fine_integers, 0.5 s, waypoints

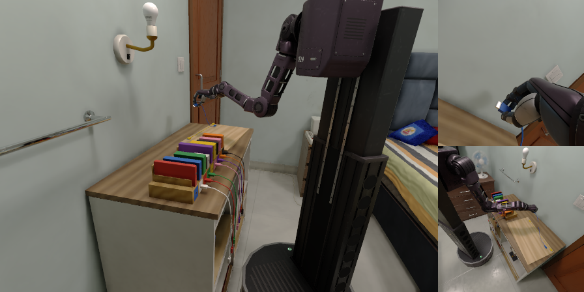R 365 -600 993, 34 -43 -84, 58 -60 55, 11, tips 12 27 105, 21 50 106, 5 51 105, -8 35 47, -18 35 43. Base. Camera 593 664 1214, -26 -90 -34, -96 27 3
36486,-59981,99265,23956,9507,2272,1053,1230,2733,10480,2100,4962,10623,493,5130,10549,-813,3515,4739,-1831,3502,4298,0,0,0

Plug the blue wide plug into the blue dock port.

30071,-66901,113306,20092,5615,3146,0,1545,5016,9599,1787,3613,10122,449,4153,10129,-823,3460,4789,-1806,3504,4292,0,-6,0
